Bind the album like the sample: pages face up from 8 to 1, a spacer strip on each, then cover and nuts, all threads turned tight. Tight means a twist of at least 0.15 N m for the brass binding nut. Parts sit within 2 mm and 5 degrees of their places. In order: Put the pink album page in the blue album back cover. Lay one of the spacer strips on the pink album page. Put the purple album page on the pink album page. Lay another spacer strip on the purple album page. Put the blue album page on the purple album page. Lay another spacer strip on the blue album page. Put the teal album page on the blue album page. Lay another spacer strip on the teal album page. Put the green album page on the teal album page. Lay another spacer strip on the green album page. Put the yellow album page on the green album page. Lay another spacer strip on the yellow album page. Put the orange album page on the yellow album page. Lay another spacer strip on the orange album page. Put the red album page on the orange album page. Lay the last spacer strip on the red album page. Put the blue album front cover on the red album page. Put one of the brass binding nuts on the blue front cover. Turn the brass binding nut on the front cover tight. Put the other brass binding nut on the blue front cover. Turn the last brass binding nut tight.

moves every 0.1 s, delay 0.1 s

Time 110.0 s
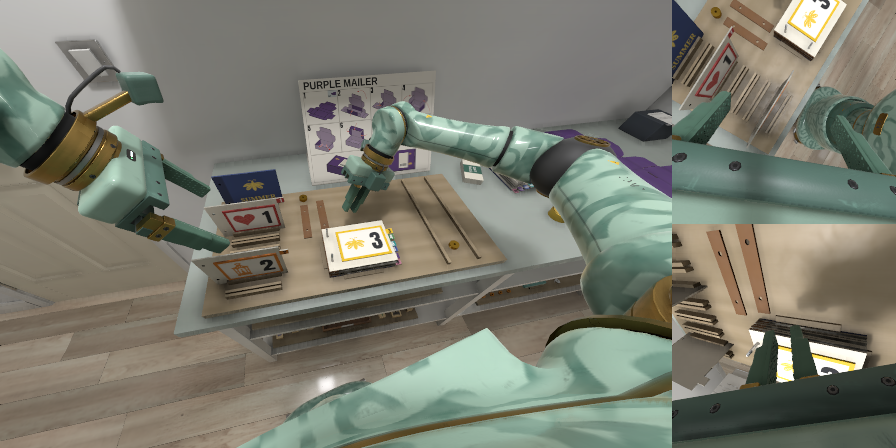C551 R502609350473594481590532528016e577553328 L454564305540588525552500415110e378517245 E479551

R465513513513509478500
R478508508509506485500
R490504503505503492500
R497501501
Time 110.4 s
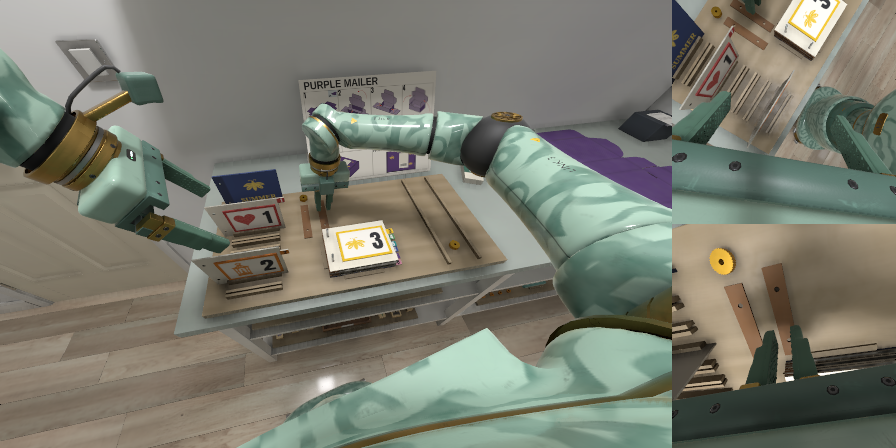C551 R489614356499600499598501520016e557550331 L454564305540588525552500415110e378517245 E479551

hold
hold
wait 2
R500501499
hold
